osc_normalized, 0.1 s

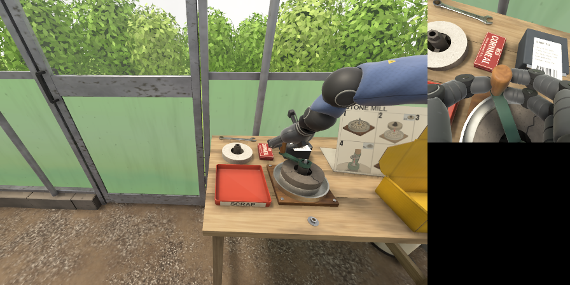R 783 -207 930, 64 8 -77, 24 -97 9, 18, tips 0 -21 157, 15 21 159, -15 18 160. Base. Head 7 32. Camera 144 5 1332, 84 10 -54, 12 -99 0

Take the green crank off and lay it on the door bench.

[-0.004, 0.000, 0.058, 0.025, -0.035, 0.000, 0.97, 0.000, 0.008, 0.004, 0.000, -0.008, -0.001, 0.000, -0.009, 0.001, 0.000, 0.000, 0.000, 0.000, 0.000]
